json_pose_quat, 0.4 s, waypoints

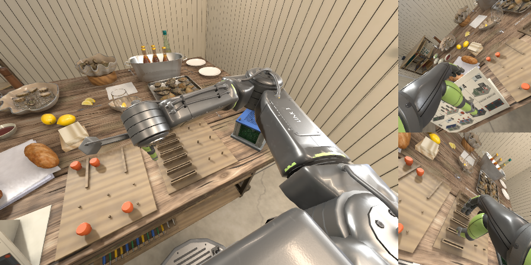R 410 -17 184, 2 -2 -100, 100 0 2, 41, tips 15 19 124, 23 74 125, 6 75 125, -10 40 66, -22 39 59. L 354 414 323, 1 -1 -100, -100 0 -1, 96, tips 15 12 123, 21 -106 124, 4 -106 125, -13 -107 122, -28 -104 102. Base. Camera 95 -32 545, 64 -30 -71, -42 -91 0
{"right": {"position": [0.410, -0.017, 0.184], "rotation": [0.014, 0.708, 0.706, -0.002], "gripper": 0.041, "thumb": [0.015, 0.019, 0.124], "index": [0.023, 0.074, 0.125], "middle": [0.006, 0.075, 0.125], "ring": [-0.010, 0.040, 0.066], "little": [-0.022, 0.039, 0.059]}, "left": {"position": [0.354, 0.414, 0.323], "rotation": [0.000, 0.707, -0.708, 0.004], "gripper": 0.096, "thumb": [0.015, 0.012, 0.123], "index": [0.021, -0.106, 0.124], "middle": [0.004, -0.106, 0.125], "ring": [-0.013, -0.107, 0.122], "little": [-0.028, -0.104, 0.102]}, "base": [0.000, 0.000, 0.000]}

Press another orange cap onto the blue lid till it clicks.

{"right": {"position": [0.358, 0.088, 0.172], "rotation": [0.011, 0.621, 0.784, 0.004], "gripper": 0.046, "thumb": [0.015, 0.016, 0.124], "index": [0.023, 0.078, 0.125], "middle": [0.006, 0.077, 0.125], "little": [-0.021, 0.039, 0.059]}}
